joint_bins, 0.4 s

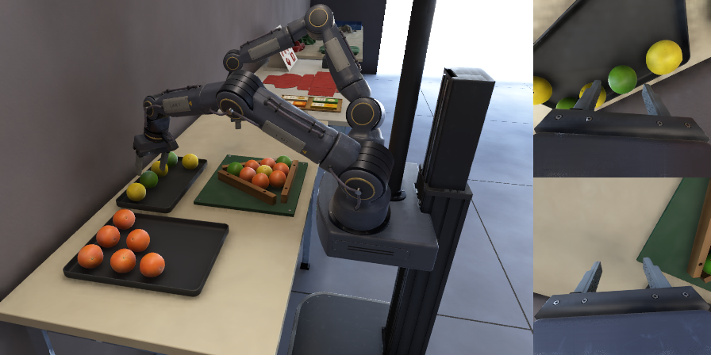R joints 12 33 12 84 -29 66 -18, 523 -281 110, 0 0 -100, -49 87 0, 68. L joints -12 65 8 49 -31 57 -12, 702 54 62, 29 -7 -95, 59 80 12, 68. Torso joints 517. Base. Camera 116 1043 628, 19 -86 -48, -98 -22 1

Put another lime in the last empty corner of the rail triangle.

128 128 128 128 128 128 128 157 129 133 128 124 128 126 126 158 128 128 128 128
